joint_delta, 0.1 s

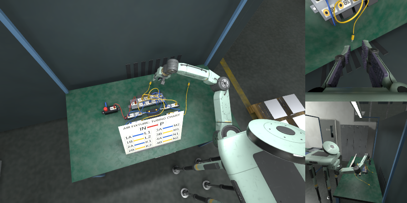R joints 18 109 -75 84 94 -89 93, 777 289 203, 32 20 -93, 34 89 31, 27. Torso joints 596. Base. Camera 173 583 1189, 39 -19 -90, -28 -96 8

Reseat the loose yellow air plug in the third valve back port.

R478482442508395547586500 B500500500
